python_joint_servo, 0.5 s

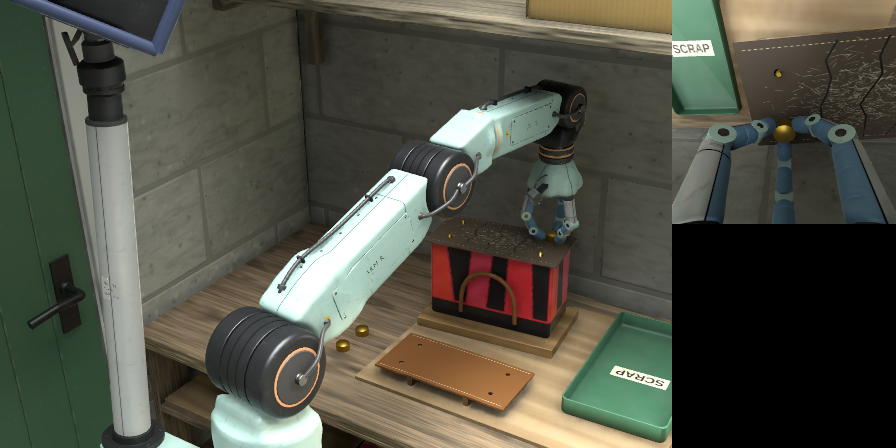R joints 9 58 30 1 85 -69, 687 -100 203, 4 0 -100, 49 87 2, 21, tips 0 -19 145, 17 9 146, -16 10 146. Torso joints 308. Base. Camera -788 -693 990, 73 53 -44, 57 -82 -5
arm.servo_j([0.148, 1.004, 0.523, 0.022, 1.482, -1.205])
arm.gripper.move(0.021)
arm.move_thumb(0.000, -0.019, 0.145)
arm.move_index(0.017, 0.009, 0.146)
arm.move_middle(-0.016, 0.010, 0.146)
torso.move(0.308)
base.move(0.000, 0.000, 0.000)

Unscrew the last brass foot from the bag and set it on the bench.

arm.servo_j([0.147, 1.002, 0.526, 0.018, 1.479, -2.385])
arm.gripper.move(0.007)
arm.move_thumb(0.000, -0.009, 0.141)
arm.move_index(0.005, 0.002, 0.140)
arm.move_middle(-0.003, 0.003, 0.139)
